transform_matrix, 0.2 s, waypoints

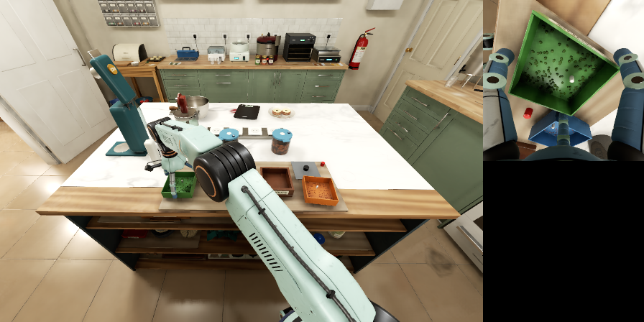R 625 224 54, -1 0 -100, 92 -39 -1, 142, tips 0 -81 147, 71 41 146, -70 40 147. Base. Camera 49 178 629, 68 -29 -67, -39 -92 0
matrix: 0.394 0.919 -0.008 0.625 0.919 -0.394 -0.003 0.224 -0.006 -0.006 -1.000 0.054; gripper: 0.142; thumb: 0.000 -0.081 0.147; index: 0.071 0.041 0.146; middle: -0.070 0.040 0.147
base: 0.000 0.000 0.000

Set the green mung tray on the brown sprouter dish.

matrix: 0.393 0.919 -0.006 0.625 0.919 -0.393 -0.002 0.223 -0.004 -0.005 -1.000 0.047; gripper: 0.140; thumb: 0.000 -0.080 0.148; index: 0.069 0.039 0.147; middle: -0.067 0.039 0.148
